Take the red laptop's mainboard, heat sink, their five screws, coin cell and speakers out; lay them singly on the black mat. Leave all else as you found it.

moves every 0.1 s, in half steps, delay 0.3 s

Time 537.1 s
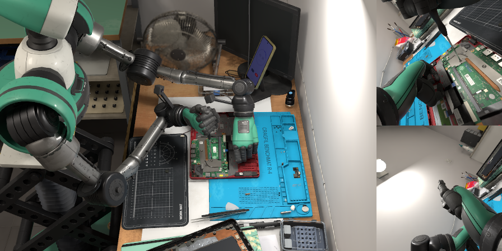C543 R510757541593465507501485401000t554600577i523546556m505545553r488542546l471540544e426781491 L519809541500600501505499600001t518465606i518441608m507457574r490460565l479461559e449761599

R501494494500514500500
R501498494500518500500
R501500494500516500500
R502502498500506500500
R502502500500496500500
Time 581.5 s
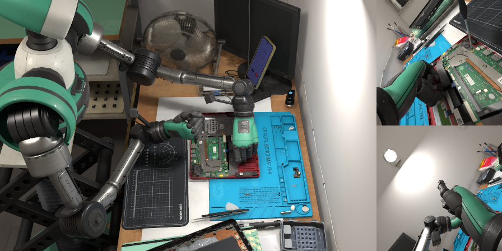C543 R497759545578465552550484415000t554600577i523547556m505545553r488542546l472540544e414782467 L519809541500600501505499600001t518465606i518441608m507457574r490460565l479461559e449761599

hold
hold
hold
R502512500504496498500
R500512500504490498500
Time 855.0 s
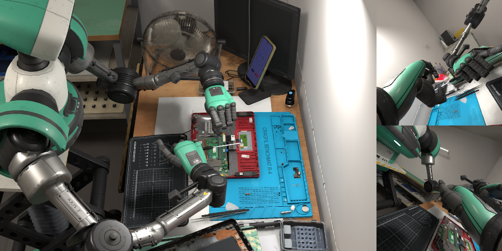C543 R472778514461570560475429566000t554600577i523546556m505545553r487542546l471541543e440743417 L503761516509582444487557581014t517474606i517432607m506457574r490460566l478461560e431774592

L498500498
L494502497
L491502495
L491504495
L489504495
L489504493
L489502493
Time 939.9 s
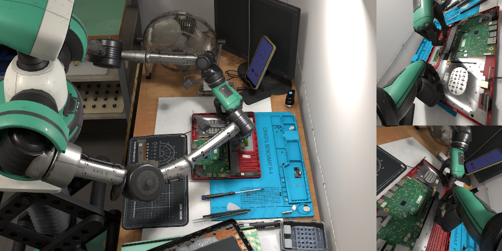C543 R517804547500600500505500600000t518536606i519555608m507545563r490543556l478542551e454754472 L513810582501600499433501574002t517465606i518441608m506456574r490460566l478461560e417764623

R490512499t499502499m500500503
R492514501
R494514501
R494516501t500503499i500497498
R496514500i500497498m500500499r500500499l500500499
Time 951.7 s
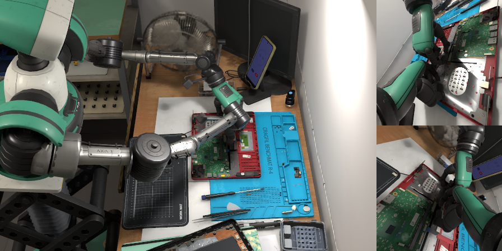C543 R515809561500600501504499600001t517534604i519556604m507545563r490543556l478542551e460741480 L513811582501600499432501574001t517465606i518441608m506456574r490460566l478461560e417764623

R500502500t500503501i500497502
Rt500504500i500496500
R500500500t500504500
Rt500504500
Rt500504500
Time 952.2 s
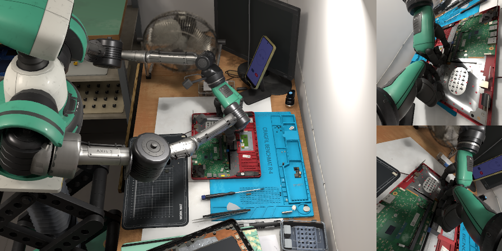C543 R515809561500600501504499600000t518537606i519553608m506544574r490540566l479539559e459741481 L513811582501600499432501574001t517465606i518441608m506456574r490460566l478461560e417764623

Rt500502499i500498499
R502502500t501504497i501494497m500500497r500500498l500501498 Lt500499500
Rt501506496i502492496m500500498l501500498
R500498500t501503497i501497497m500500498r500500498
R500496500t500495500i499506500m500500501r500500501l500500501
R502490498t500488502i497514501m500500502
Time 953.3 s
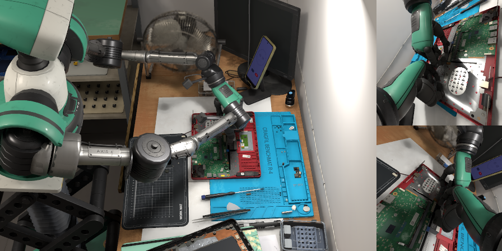C543 R515807560500600501504499600010t518529606i519565608m506544574r490540566l479539559e460741478 L513811582501600499433501574001t517464606i518441607m506456574r490460566l478461560e417764623

R507494427
R510496419e499496430 Li499499502
R514496414
R517496412
R518500416
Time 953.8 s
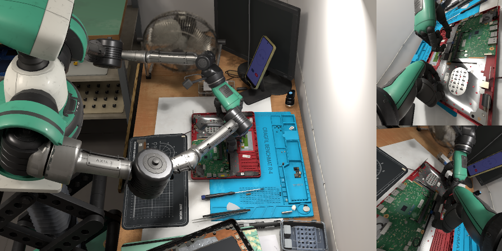C543 R516804546500600501504499600013t518527606i517567608m506543574r490540566l479539559e461741461 L513811582501600499433501574001t517465606i518442608m506456574r490460566l478461560e417764623

R514504422498500500500 Li499498502
R510510441
R508512461
R506514481
R501512494
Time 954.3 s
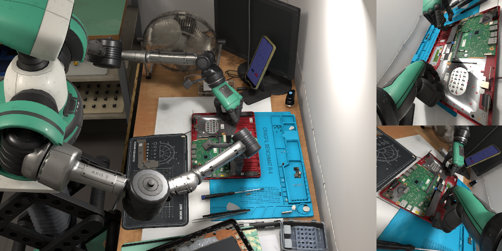C543 R520804525500600500504500600013t518527606i517567608m506543574r490540566l479539559e459741448 L513811582501600499433501574001t517465606i518442608m506456574r490460566l478461560e417764623

R500508500
hold
hold
hold
Li499498502
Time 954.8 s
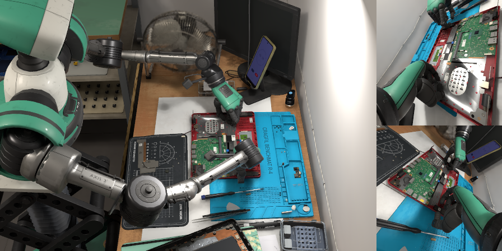C543 R520807521500600500504500600013t518527606i517567608m506543574r490540566l479539559e458742447 L513811582501600499433501574001t517465606i518442608m506456574r490460566l478461560e417764623

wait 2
R500502502
R502506502 Li499497502
R504510502
R504508502
R502506502
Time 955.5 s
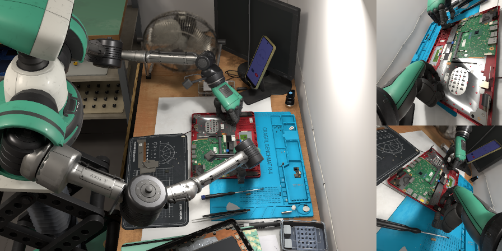C543 R520807521500600500504500600013t518527606i517567608m506543574r490540566l479539559e458742448 L513811582501600499433501574001t517465606i518441608m506456574r490460566l478461560e417764623

R500504500 Li499498503
R500506500
hold
R500506500 Li499497503
R500504500
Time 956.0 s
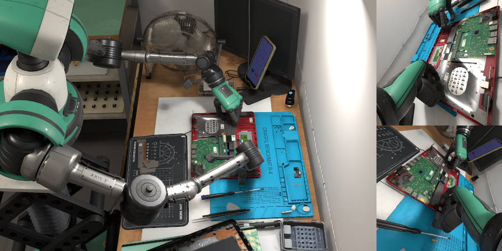C543 R521809521500600500504500600013t518527606i517567608m506543574r490540566l479539559e458743449 L513810582501600499433501574001t517465606i518441608m506456574r490460566l478461560e417764623

R500506500
R502504502
R500506502
R500500500
hold
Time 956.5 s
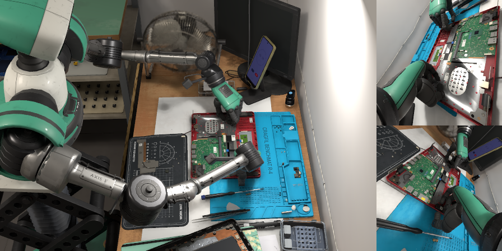C543 R521810521500600500504500600013t518527606i517567607m506543574r490540566l479539559e458744449 L513810582501600499433501574001t517465606i518441608m506456574r490460566l478461560e417764623

hold
Ri500500501
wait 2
Rt500505500i501495500
hold
Ri500495500
Rt500502500i500495500
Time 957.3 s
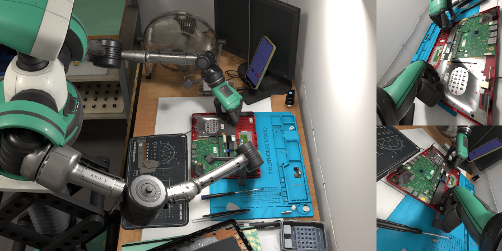C543 R521810521500600500504500600012t518528606i518566608m506543574r490540566l479539559e458744449 L513810582501600499433501574001t517465606i518441608m506456574r490460566l478461560e417764623

Rt500498499i500499499 Li499497502
Rt500501498i501497498m500500498r500500499l500500499
R502502500m500500497r500501498l500500498
Rt500503499i500495498m500500497r500500497l501500497
Rt500503499m500500497r500500497
R502502500m500500497r500500497l501501497
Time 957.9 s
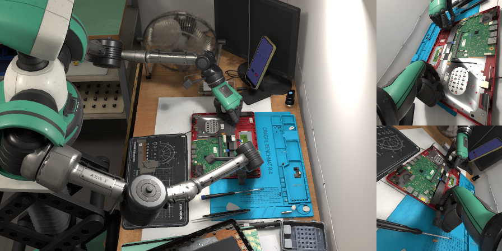C543 R521810522500600500504500600006t518531605i519562607m506544572r490540565l479539558e458744449 L513811582501600499433501574001t517465606i518441608m506456574r490460566l478461560e417764623

Rt500502499i501495498m500500497r500500497
Rt500503499i501494498m500500497r500500497l500500498 Li499497503
Ri501493497m500500497r500501497l500500498
Rt500505498i501492497m500500497l500501498
Ri502492496m500500497r500501498l500501498
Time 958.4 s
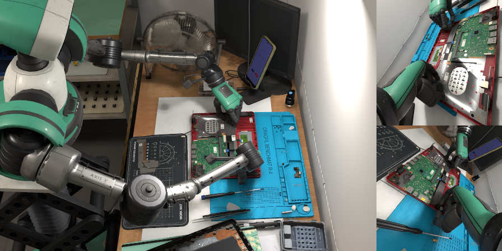C543 R521810521500600500504500600006t518532606i518562608m506544568r490540560l479540554e458743449 L513811582501600499433501574001t517465606i518441608m506456574r490460566l478461560e417764623

R502502500502500500500t501507496i502490495m500501498
R502502500506500499500t501508496m500501498r499501498l500501499
R500502500512500499500t500509496i501489495l500501499 Li499498503
R500502498514500499500r500501499
R502502498512500501500r500501499
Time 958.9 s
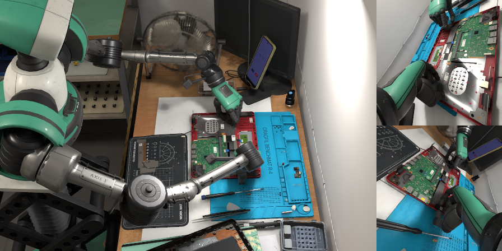C543 R521810521500600501504499600006t518532606i518561608m506544564r490541557l479541552e458744449 L513810582501600499433501574001t517465606i518441608m506456574r490460566l478461560e417764623

R502502500i502489494
hold
hold
R502500500
Li499497502
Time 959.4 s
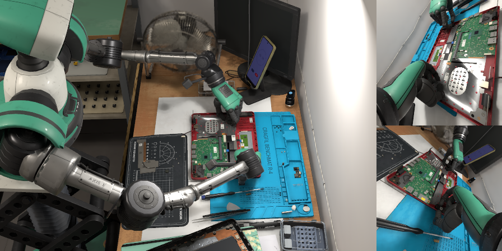C543 R521810521500600509504491600006t518532606i518562609m506545563r490543556l478542551e457746447 L513810582501600499433501574001t517465606i518441608m506456574r490460566l478461560e417764623

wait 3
R500500500510500499500
R500500500518500498500
R500500500516500500500 L498510500
R500500500510500501500t501508497
hold
Ri503488493
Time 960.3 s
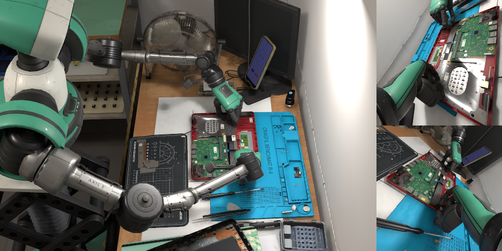C543 R521810522501599516504484599006t517532606i518562609m506545563r490543556l478542551e455748446 L513811582501600499433501574001t517465606i518441608m506456574r490460566l478461560e417764623

hold
Ri502488493
hold
hold
hold
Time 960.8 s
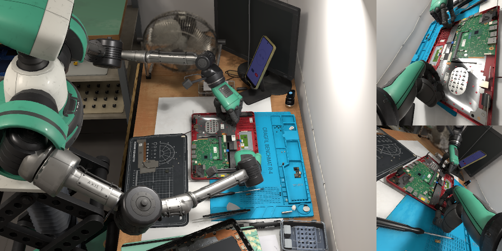C543 R521809522501598519504481598006t518532606i519561609m506545563r490543556l478542551e455749446 L513811582501600499433501574001t517465606i518441608m506456574r490460566l478461560e417764623

hold
Li499498503
hold
hold
hold
Li499497503
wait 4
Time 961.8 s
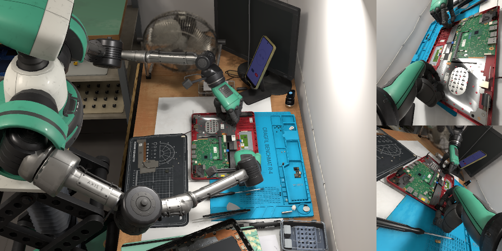C543 R521809522501598519504481598006t517532606i518561609m506545563r490543556l478542551e455749446 L513810582501600499433501574001t517465606i518441608m506456574r490460566l478461560e417764623

hold
Rt501508497
Ri503488492
hold
Ri502488492
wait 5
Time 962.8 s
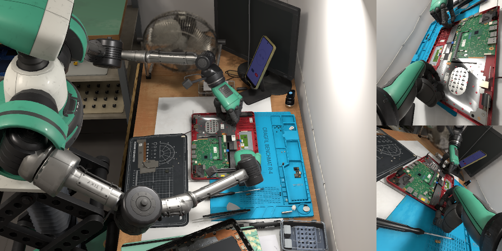C543 R521809522501598519504481598006t517531606i518561609m506545563r490543556l478542551e455749446 L513810582501600499433501574001t517465606i518441608m506456574r490460566l478461560e417764623

hold
Rt501505498i502492495
Rt500501500i500498499
Rt500499500i500501500
Rt500498500i500502500
Rt500497501i500503500
Rt500496500i499505500m500500502r500499501l500499501
Rt500498500i499503499m500499506r500497503 Li499496502
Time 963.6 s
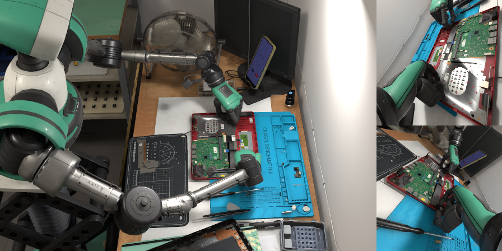C543 R521809522501598519504481598007t517531606i518562609m506545563r490543556l478542551e455749446 L513810582501600499433501574001t517465606i518441608m506456574r490460566l478461560e417764623

Rr500498506l501498505
Ri500500499m500500506r500499504l501499504
Rm500500506r500500503
Rr500501504l500500502 Li499497503
hold
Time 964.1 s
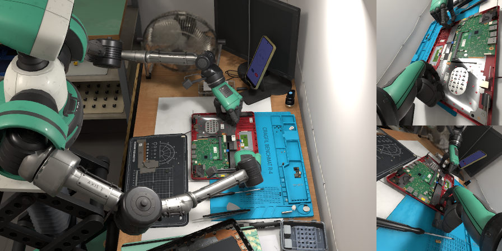C543 R521810522501598519504481598012t517527607i517566608m506544568r490540560l479540554e455749446 L513811582501600499433501574001t517465606i518441607m506456574r490460566l478461560e417764623

Rm500500501r500500502l500500502
Rt500501500r500499502l501500503
R500498500t500504499i500497499r500500501l501500502
R502492500t500501500i500499500r500500501
R506486501496500500500t500503499i500496499m500500499r500500499
R514482501490500499500t501506498i501494498m500500497r500500497l500500497
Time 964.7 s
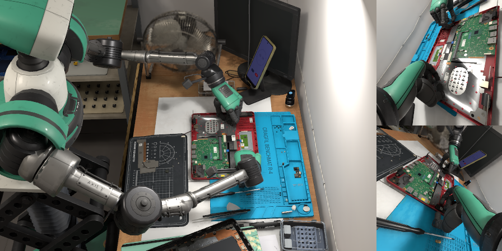C543 R521810522501598519504481598012t517528607i517566608m506543574r490540565l479539559e455749446 L513811582501600499433501574001t517465606i518441608m506456574r490460566l478461560e417764623

R522482502482500500500t500499500i500499500m500500501r500500501l500500501
R528486503476500500500i500502501
R529492505476500502500r500500502l500500502
R522502502482500502500 Li499497503
R512506501
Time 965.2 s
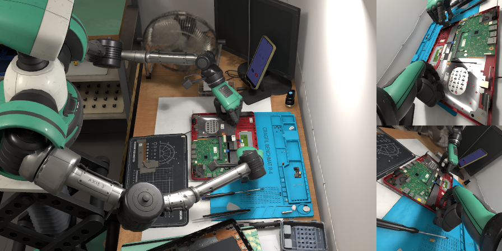C543 R524806521501599511504489599006t518532605i518563607m506543573r490540565l479539559e458744450 L513811582501600499433501574001t517465606i518441608m506456574r490460566l478461560e417764623

R504510500 Li499497504
hold
hold
Li499497503
R500500500498500500500 L498510500
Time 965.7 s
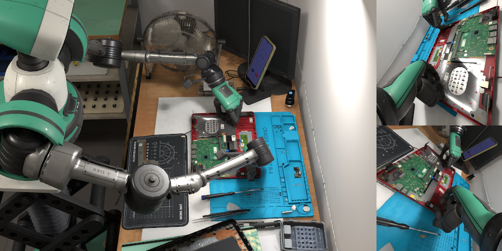C543 R527807521500600500504500600009t517529606i518564608m506543574r490540566l479539560e460742456 L513810582501600499433501574001t517465606i518441608m506456574r490460566l478461560e417764623

hold
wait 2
R502502502
R502504502
R502508504
R502508502
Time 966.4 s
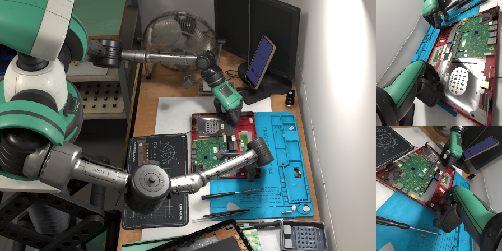C543 R527807521500600500504500600009t517529606i518564608m506543574r490540566l479539560e460742456 L513810582501600499433501574001t517465606i518441608m506456574r490460566l478461560e417764623

R502508502
R502506500
R500506500
R500504500
R500506500 Li499496502
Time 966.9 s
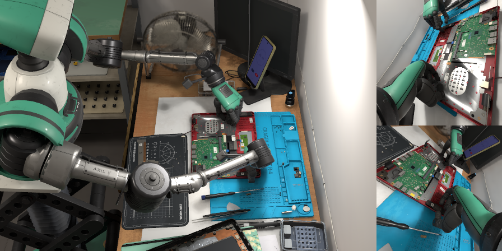C543 R528808522500600500504500600009t517529606i518564608m506543574r490540566l479539560e460742457 L513810582501600499433501574001t517465606i518441608m506456574r490460566l478461560e417764623

hold
R500506500
hold
R500506500
R502506502 Li499497503
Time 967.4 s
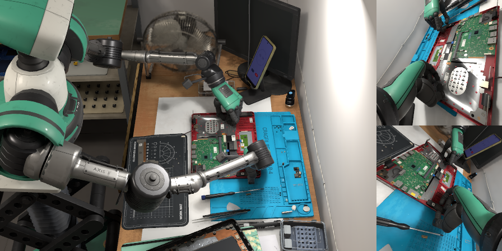C543 R528809522500600500504500600009t517529606i518564608m506543574r490540566l479539560e460743457 L513811582501600499433501574001t517465606i518441608m506456574r490460566l478461560e417764623

R502506502
R500500500
hold
hold
hold
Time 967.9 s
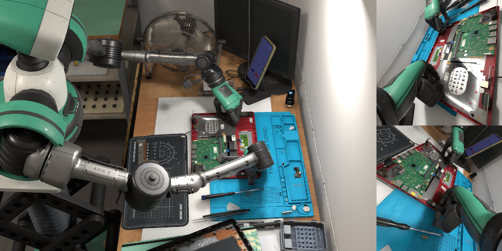C543 R528810522500600500504500600009t517529606i518564607m506543574r490540566l479539560e460743458 L513810582501600499433501574002t517465606i518441608m506456574r490460566l478461560e417764623

Ri499500500
hold
Rt500501501
hold
R502502500
hold
hold
R500502502
Rt501500500
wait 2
Ri500497501
Ri501496501
Rt500500499i501495500
R502504500i500497500
Rt500504499i500498499m500500499r500500499l500500499
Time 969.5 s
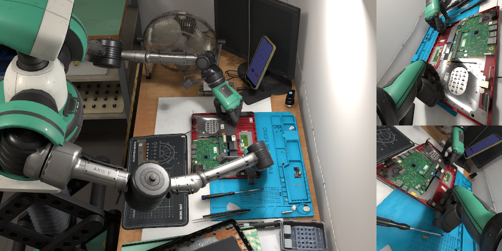C543 R528810522500600500504500600009t518529607i518564608m506543574r490540566l479539560e460743458 L513810582501600499433501574001t517465606i518441608m506456574r490460566l478461560e417764623

Rt500506498i500497498m500500497r500500497l500500498
R500502498t500508497i501495497l501500497
R500502500m500500497r500500497
Rm500500497r500500497l501501497
Rm500500497r500500497 Li499497503
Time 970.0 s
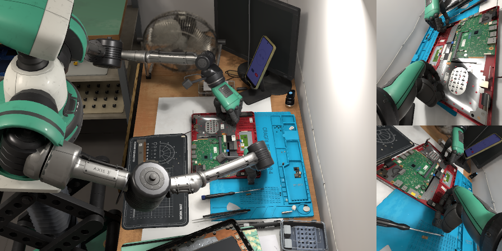C543 R528810522500600500504500600007t518530607i518562608m506543572r490540564l479539558e460743458 L513810582501600499433501574001t517465606i518441608m506456574r490460566l478461560e417764623

hold
Rt500506497m500500497r500500497l500500498
hold
Rm500500497r500501497l500500498
hold
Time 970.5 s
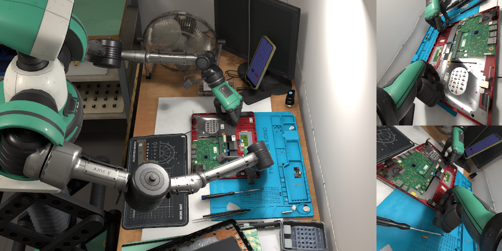C543 R528810522500600500504500600007t518530607i518562608m506543568r490540560l479540554e460743458 L513810582501600499433501574001t517465606i518441608m506456574r490460566l478461560e417764623

R500500500m500501498l500501498
Rm500501498r499501499
R502498502
R502496502
R502494502m500501499r500502499
R500492502
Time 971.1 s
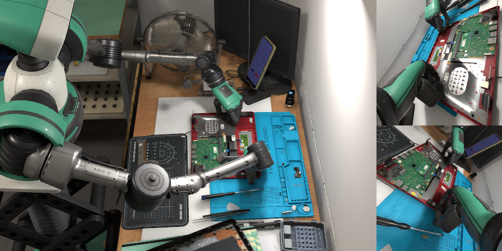C543 R528810522500600500504500600007t518531607i518562608m506544564r490541557l479541551e460743458 L513810582501600499433501574001t517465606i518441608m506456574r490460566l478461560e417764623

R500492502i501493497
R500492500
hold
hold
hold
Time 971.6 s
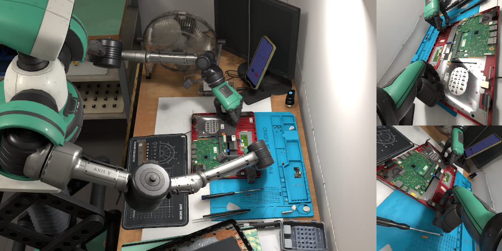C543 R528809522500600500504500600008t518530607i518562608m506545562r490543556l478541551e460743457 L513810582501600499433501574001t517465606i518441608m506456574r490460566l478461560e417764623

Rt500506498i501493497
R500500500
R500496500
R500492500t500506497
R502484500
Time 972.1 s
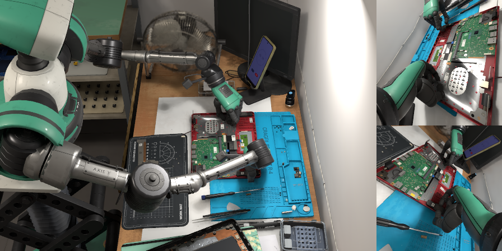C543 R528808522500600500504500600006t518532606i518561608m506545562r490543556l478541551e460742457 L513810582501600499433501574001t517465606i518441608m506456574r490460566l478461560e417764623

R502474500
R498466502
R494464505
R485466510
R475474515
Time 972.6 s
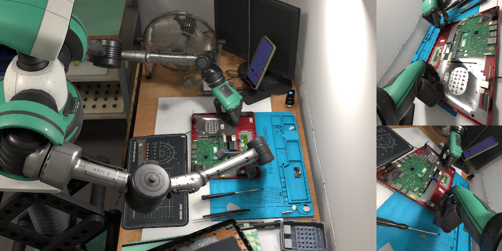C543 R528804522500600500504500600006t518532607i518560608m506545562r490543556l478541551e460741455 L513810582501600499433501574001t517465606i518441608m506456574r490460566l478461560e417764623

R460484522
R449492529500498500500
R439498534e493500473
R435498537
R437498536
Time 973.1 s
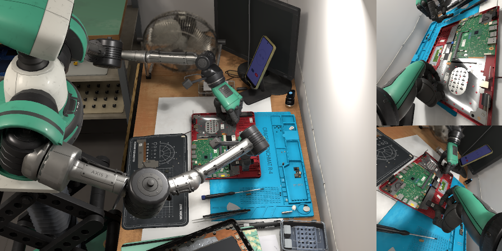C543 R523798525500600500504500600006t518532607i518561608m506545562r490543556l478541551e460740450 L513810582501600499433501574001t517465606i518441608m506456574r490460566l478461560e417764623

R435500537500498502500
R435502537
R435500537
R437500536
R437500536500498500500e500498498
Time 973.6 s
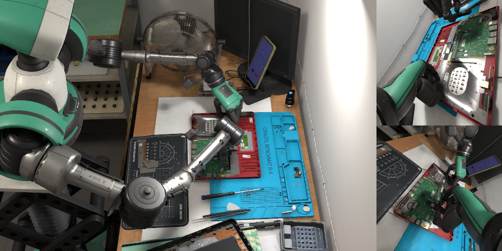C543 R505797535500600500502500600006t518532607i518561608m506545562r490543556l478541551e458741444 L513810582501600499433501574001t517465606i518441608m506456574r490460566l478461560e417764623

R437500536
R435498537
R435500537
R435500537
R439502536500498500500
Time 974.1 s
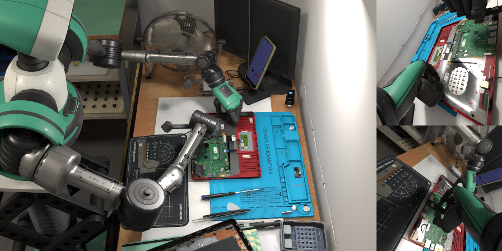C543 R488797544500600500501500600006t518532607i518561608m506545562r490543556l478541551e458741444 L513810582501600499433501574001t517465606i518441608m506456574r490460566l478461560e417764623

R445506534
R456512524
R468520519
R481528512
R492536505e496510504 Li499496502
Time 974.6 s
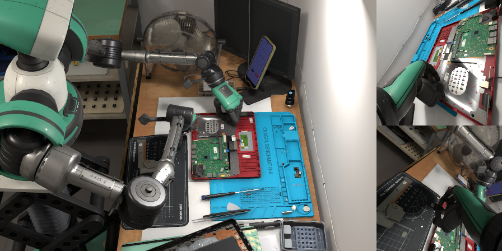C543 R473798553500600500500500600006t518532607i518561608m506545562r490543556l478541551e458743447 L513810582501600499433501574001t517465606i518441608m506456574r490460566l478461560e417764623

R498534500502500500500
R500532500
R500524500
R502516500
Lt500499500i500500501
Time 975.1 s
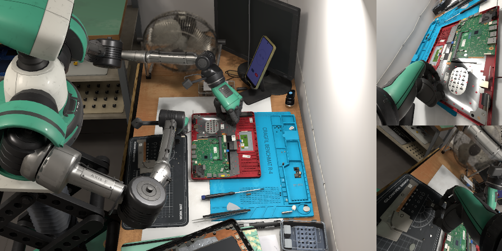C543 R469805555500600500500500600006t518532607i518561608m506545562r490543556l478541551e457746449 L513811582501600499433501574002t517465606i518441608m506456574r490460566l478461560e417764623

Lt501496498i501503499m500500498r500500499l500500499
R500500502 Lt501494497i501506497m500500497r500500497l501500497
Lt500501501i500500501m500500501r500500501l501500500
hold
L498506502i499495504r500500502
